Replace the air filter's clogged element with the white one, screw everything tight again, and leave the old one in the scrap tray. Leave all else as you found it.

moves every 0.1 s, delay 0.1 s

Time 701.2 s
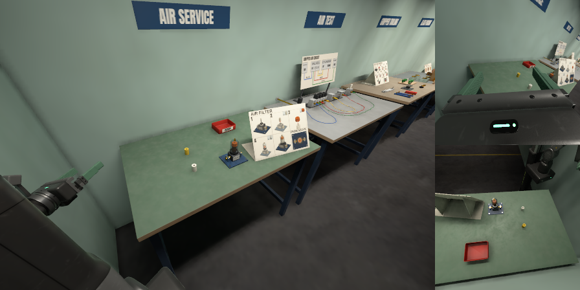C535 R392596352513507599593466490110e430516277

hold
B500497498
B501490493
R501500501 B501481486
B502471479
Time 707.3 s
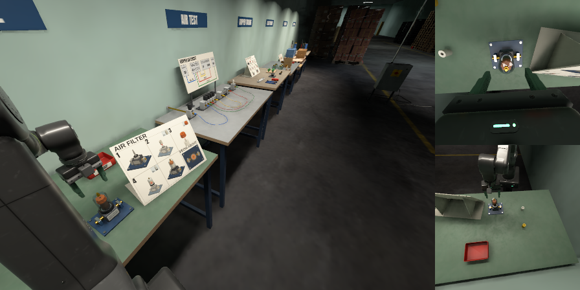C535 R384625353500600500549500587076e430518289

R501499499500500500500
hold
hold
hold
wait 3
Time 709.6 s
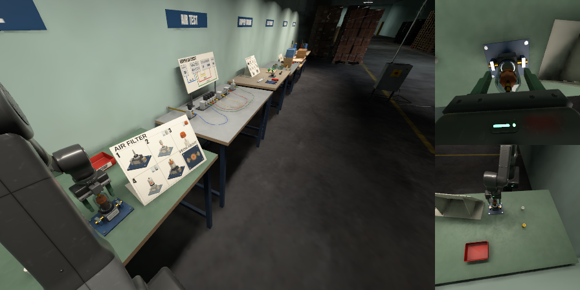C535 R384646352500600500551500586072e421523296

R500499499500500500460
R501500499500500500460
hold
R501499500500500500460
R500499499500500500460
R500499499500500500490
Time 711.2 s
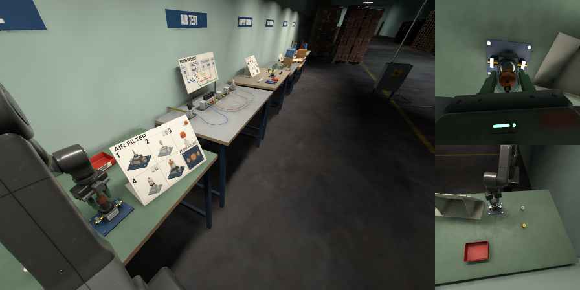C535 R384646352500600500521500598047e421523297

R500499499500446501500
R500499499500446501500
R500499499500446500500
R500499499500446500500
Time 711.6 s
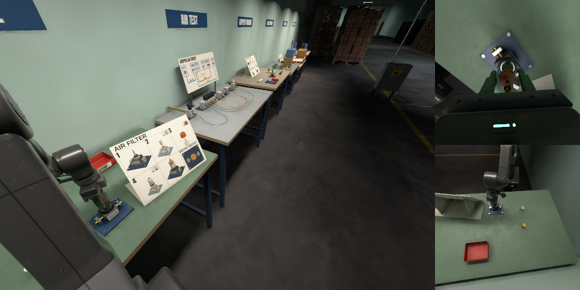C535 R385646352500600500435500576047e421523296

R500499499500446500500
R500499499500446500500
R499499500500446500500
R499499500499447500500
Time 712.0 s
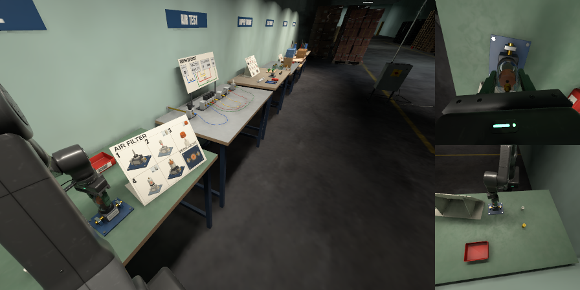C535 R385646352500600500400500505047e421523296

R499499500499447500500
R499499499500446500500
R499499499500446500500
R499499499500446500500
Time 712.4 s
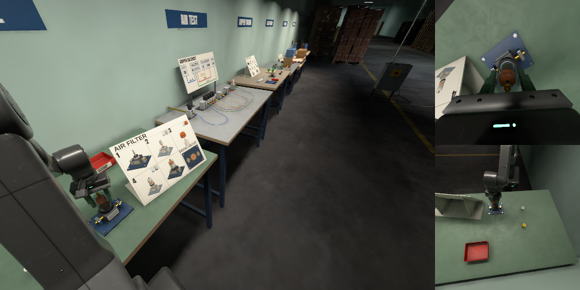C535 R385646352500600500421500439047e421523296

R499499499500446500500
R499499499500446500500
R499499499500446500500
R499499499500446500500
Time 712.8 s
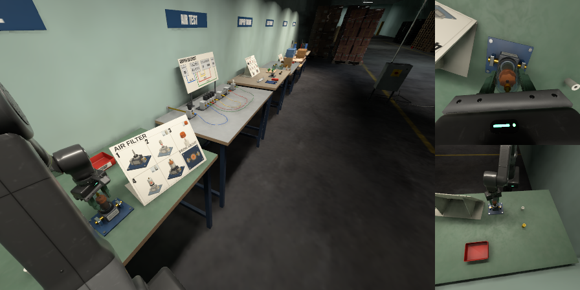C535 R385646352500600500490500400047e421523296

R499499499500447500500
R499499499500447500500
R499499499500446500500
R499499499500449500500
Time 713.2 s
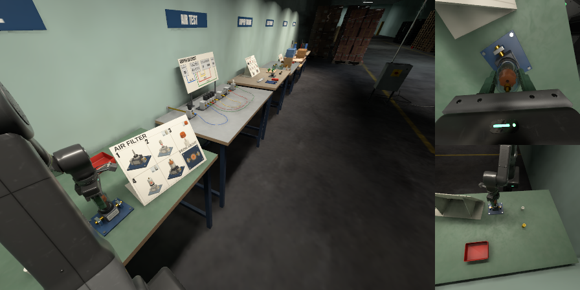C535 R385646352500600500565500424047e421523296

R499499498500469500500
R499499498500489500500
hold
hold
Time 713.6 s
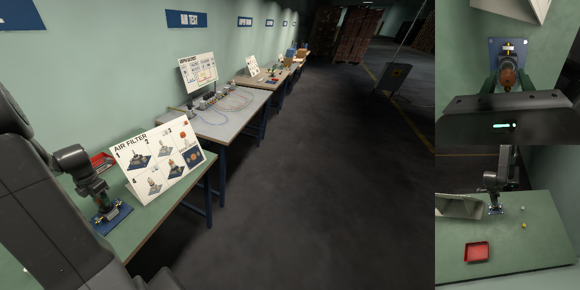C536 R385646352500600500593500464047e421523296

R499499498500501500515
R499499498500501500513
hold
hold
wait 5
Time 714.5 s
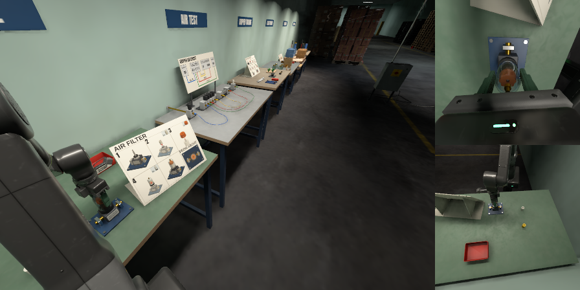C535 R384646352500600500593500463060e421523296

hold
R501499500500504500500
R501499500500523500500
R501500499500544500500
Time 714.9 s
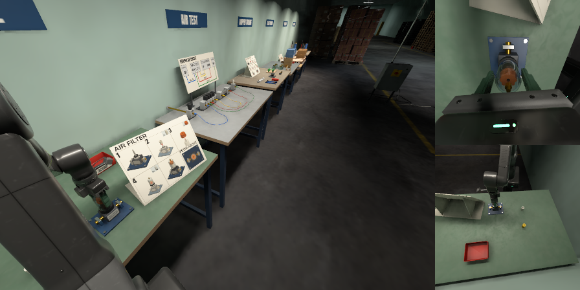C535 R384645352500600500590500457060e421523296

R501500499500553500500
R501499499500555500500
R501499499500556500500
R501499499500555500500
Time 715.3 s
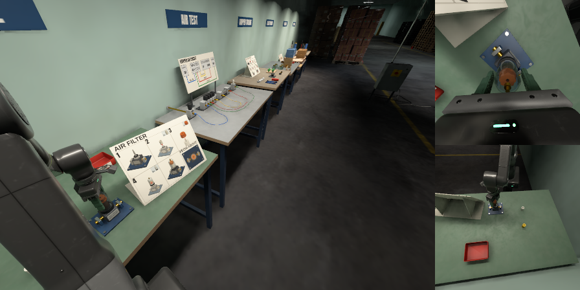C535 R384646352500600500523500403060e421523296

R501499499500555500500
R501499499500555500500
R500500499500555500500
R500500500500556500500
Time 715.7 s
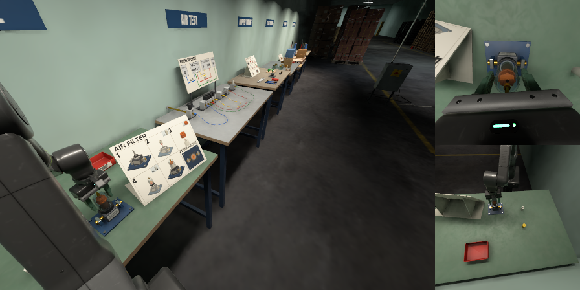C535 R384646352500600500444500417060e421523296

R501499500500556500500
R501499499500555500500
R501499499500555500500
R501500499500555500500
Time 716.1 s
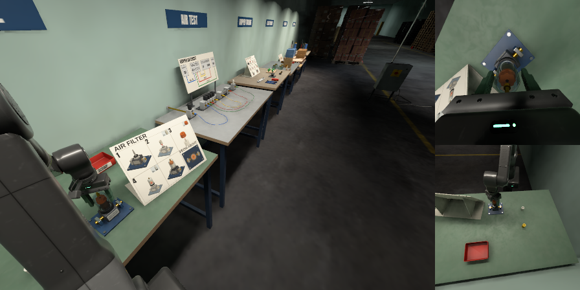C535 R385645352500600500401500487060e421523296

R501500499500555500500
R501499499500555500500
R500499499500556500500
R501499499500556500500
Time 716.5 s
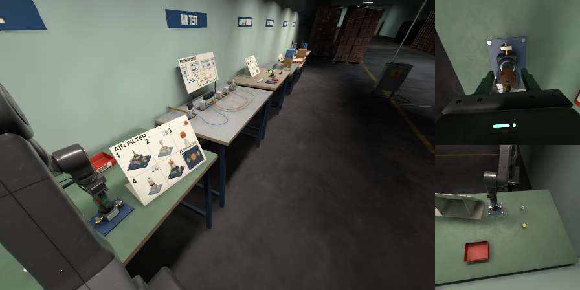C535 R385646352500600500424500565060e421523296

R501500499500555500500
R501500499501555500460
R501499500501552500460
R500499499500546500460
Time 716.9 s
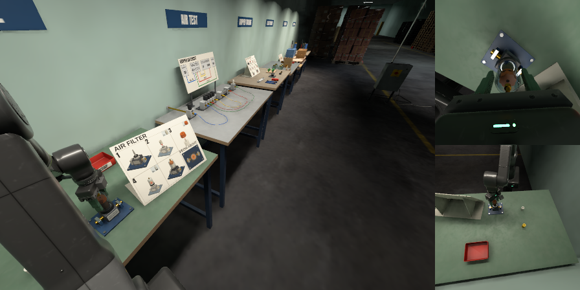C535 R385646352500600500495500600060e421523296

R500499499500529500500
hold
hold
hold
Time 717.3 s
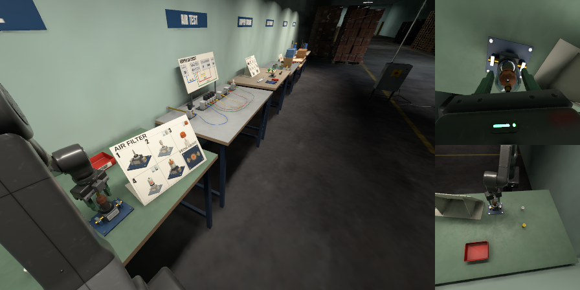C535 R385646352501600500520500598060e421523296

hold
R501500499500500501460
R501500499500500500490
R501500499500500500490
R501500499500500500490
hold
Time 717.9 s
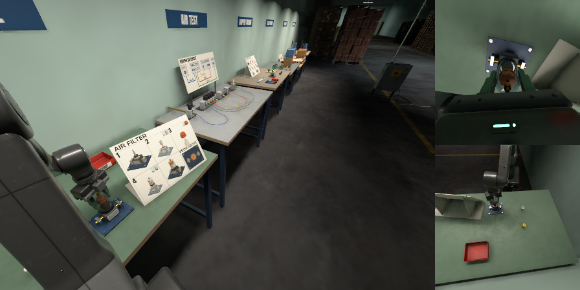C535 R385646352500600500520500598047e421523296

R501500499500496500500
R501499499500478500500
R501499499500458500500
R501499499500448500500
R501499499500446500500
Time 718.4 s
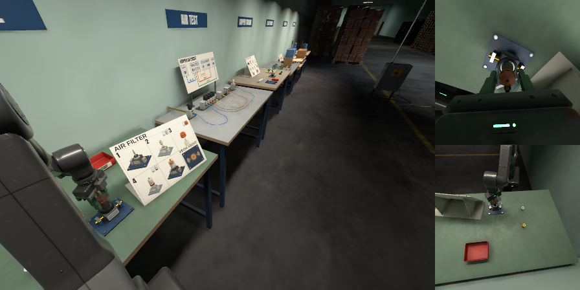C535 R385645352500600500478500597047e421523296

R501499499500446500500
R501499499500446500500
R501499499500446500500
R501499499500446500500
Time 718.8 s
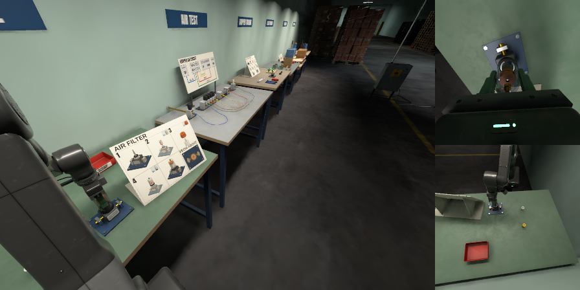C535 R385645352500600500419500559047e421523296

R501499499500446500500
R501499499500446500500
R501499499500446500500
R501499499500446500500
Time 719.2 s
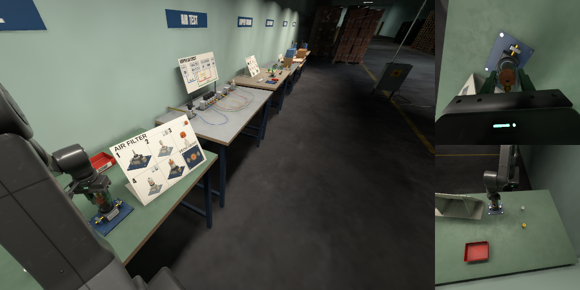C535 R385645352500600500404500472047e422522296

R500499499500447500500
R500499499500447500500
R500499499500446500500
R500499499500446500500
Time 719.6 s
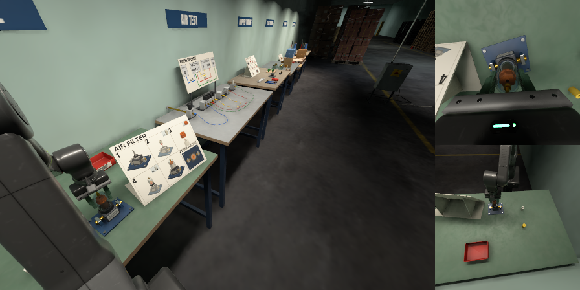C535 R385645352500600500445500417047e422522296

R500499499500446500500
R500499499500446500500
R500499499500446500500
R500499499500446500500
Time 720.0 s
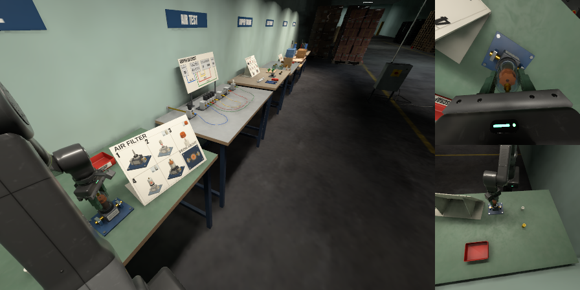C535 R385645352500600500532500405047e421522296

R500499499500446500500
R500499499500446500500
R500499499500446500500
R501499499500450500514
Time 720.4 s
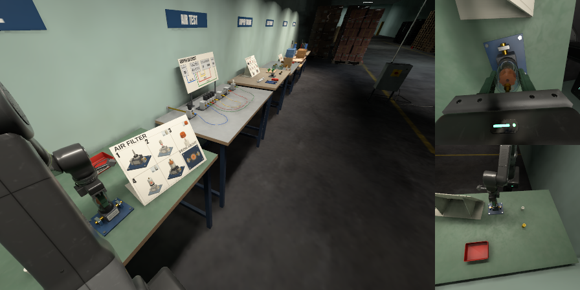C535 R385645352500600500586500449047e421523296

R501500498500469500513
R501500498500489500500
hold
R500499499
